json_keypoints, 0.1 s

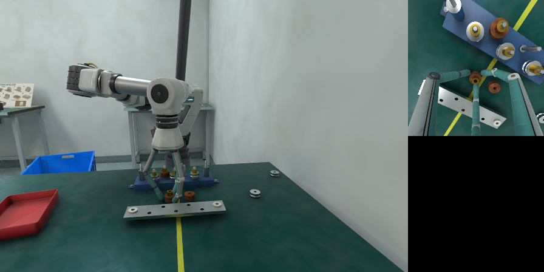R 724 -222 12, 0 0 -100, 25 97 0, 31, tips 0 -23 199, 17 10 199, -20 12 199. Base. Camera 1295 -349 329, -90 37 -24, 38 93 0
{"arm": {"points": [724.4, -222.0, 132.1, 717.7, -246.7, 12.1, 730.3, -197.2, 12.0], "thumb": [0.0, -22.6, 198.8], "index": [17.3, 10.2, 199.0], "middle": [-20.1, 11.8, 199.3]}, "base": [0.0, 0.0, 0.000]}

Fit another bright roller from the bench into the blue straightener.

{"arm": {"points": [724.4, -222.0, 132.4, 717.3, -248.1, 12.4, 730.6, -195.8, 12.4], "thumb": [0.0, -22.7, 198.8], "index": [19.9, 12.0, 199.0], "middle": [-20.2, 11.8, 199.2]}}
